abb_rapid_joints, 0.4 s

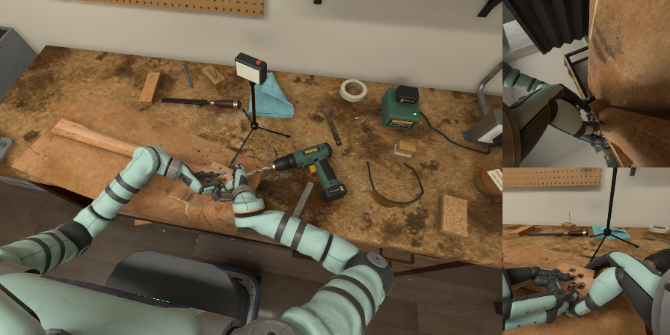R joints 36 45 -66 119 16 -62 139, 423 -40 27, 17 68 -71, 97 -23 2, 67, tips 12 -2 105, 18 77 106, 3 78 106. L joints 21 16 -25 98 106 -83 -111, 407 -19 41, 53 -70 -47, 80 60 0, 11, tips 12 -23 105, 13 -57 105, 5 -37 61. Torso joints 334. Base. Camera 119 -211 750, 44 12 -89, 20 -98 -4
T_ROB_R: MoveAbsJ [36.2,45.1,-66.3,118.7,15.6,-61.5,139.1], vmax, fine, tool0;
T_ROB_R: g_MoveTo 67.1;
T_ROB_R: Set_thumb [11.8,-2.1,104.7];
T_ROB_R: Set_index [17.8,77.5,106.2];
T_ROB_R: Set_middle [3.4,77.7,105.6];
T_ROB_L: MoveAbsJ [20.6,16.0,-24.6,97.6,105.6,-83.0,-111.3], vmax, fine, tool0;
T_ROB_L: g_MoveTo 11.1;
T_ROB_L: Set_thumb [12.0,-23.2,105.0];
T_ROB_L: Set_index [12.7,-57.2,104.7];
T_ROB_L: Set_middle [5.5,-36.6,61.5];
Set_torso [334.5];
Set_base [0.0,0.0,0.0];

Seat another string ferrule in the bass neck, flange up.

T_ROB_R: MoveAbsJ [36.5,45.3,-66.4,118.7,16.2,-61.3,139.0], vmax, fine, tool0;
T_ROB_R: g_MoveTo 51.8;
T_ROB_R: Set_thumb [15.8,24.0,104.7];
T_ROB_R: Set_index [17.1,59.7,106.2];
T_ROB_R: Set_middle [2.5,68.7,104.7];
T_ROB_L: MoveAbsJ [20.9,16.2,-24.7,98.1,105.6,-83.0,-110.6], vmax, fine, tool0;
T_ROB_L: g_MoveTo 10.5;
T_ROB_L: Set_thumb [13.0,-23.0,104.0];
T_ROB_L: Set_index [12.6,-56.4,104.9];
T_ROB_L: Set_middle [5.5,-36.6,62.3];
Set_base [-0.1,-0.1,0.0];
